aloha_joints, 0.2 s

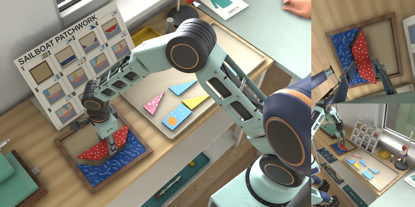R joints -18 47 17 96 -20 40 -45, 484 268 55, 0 0 -100, 100 2 0, 52. Torso joints 346. Base. Camera -101 482 1177, 45 -33 -83, -59 -80 -1
[-0.313, 0.823, 0.303, 1.673, -0.350, 0.697, -0.793, 0.38, 0.346, 0.000, 0.000, 0.000]

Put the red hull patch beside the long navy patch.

[-0.319, 0.824, 0.306, 1.676, -0.352, 0.690, -0.795, 0.35, 0.346, 0.000, 0.000, 0.000]
